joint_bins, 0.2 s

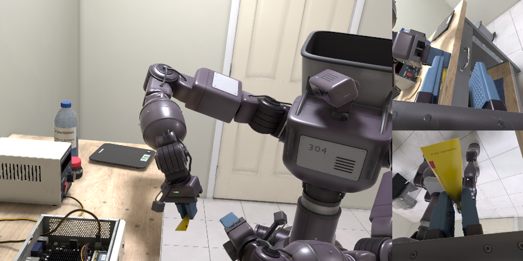R joints 111 89 -103 112 -59 67 30, 573 -311 956, -21 29 -93, 3 -95 -30, 13. L joints 78 8 -32 59 -58 91 -138, 611 -174 984, -72 -69 -8, -30 41 -86, 36. Torso joints 157. Camera 1403 36 1516, -87 -37 -34, -42 90 10

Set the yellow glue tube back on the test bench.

129 135 121 119 110 127 189 34 121 141 121 172 110 101 156 98 128
